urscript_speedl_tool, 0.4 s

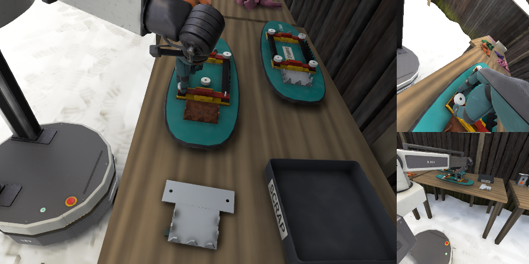R 0 413 556, 0 100 0, -13 0 99, 28, tips 16 25 122, 24 67 124, 6 68 123, -8 28 66, -17 31 58. Base. Camera 1338, 8 73 68, 99 -10 0

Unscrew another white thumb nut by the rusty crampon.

speedl(in_tool([0.000, 0.002, 0.001, 0.01, 0.00, 2.14]), a=5)
rq_move(167)
set_thumb([-0.003, 0.004, 0.000])
set_index([0.000, 0.000, 0.000])
set_middle([0.000, 0.000, 0.000])
set_ring([-0.002, 0.007, 0.024])
set_little([0.000, 0.003, 0.021])
set_base([0.000, 0.000, 0.000])
